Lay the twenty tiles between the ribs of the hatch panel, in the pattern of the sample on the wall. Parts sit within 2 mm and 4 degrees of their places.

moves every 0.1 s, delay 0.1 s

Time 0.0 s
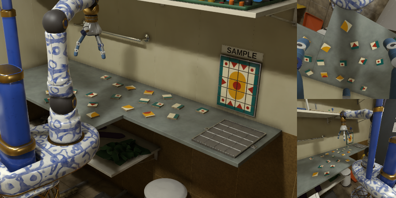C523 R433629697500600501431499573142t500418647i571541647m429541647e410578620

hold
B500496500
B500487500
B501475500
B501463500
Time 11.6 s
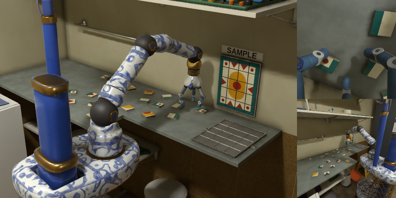C523 R560694700499600499427500568074t500455646i539523647m461522646e501614650

R524506510
R516504506
R508501503
R503500501
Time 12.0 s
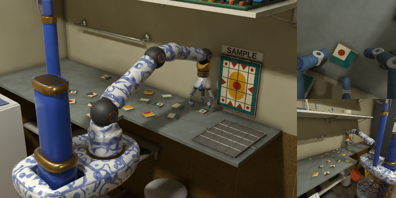C523 R569697703499600500427500568074t500455646i539523647m461522646e507623652

hold
hold
R501506499
R502513498500499500500
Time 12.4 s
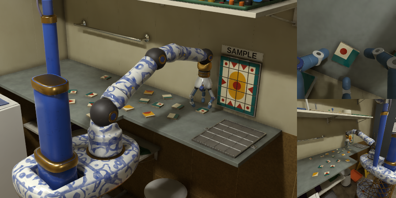C523 R569698703500600500427500568074t500455646i539523647m461522646e507623652

R502517498
R501516499
R499514499
R499513500
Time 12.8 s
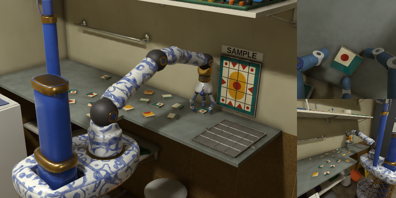C523 R570704703500600500426500568074t500455646i539523647m461522646e508625653

R499508500
Rm500501501
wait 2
R500504500
R500502500t500502500i498499501m502500501
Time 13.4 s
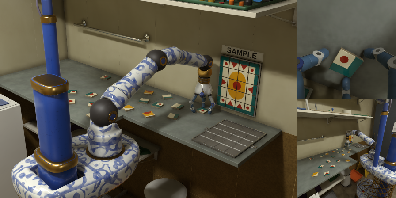C523 R570704703500600501426499568073t500455646i539522646m461522646e508625652

Rt500508501i493496501m507497501
R500502500t500512500i490494500m510494500
R500502500t500512500i489494500
Rt500512500i489494500m511494500
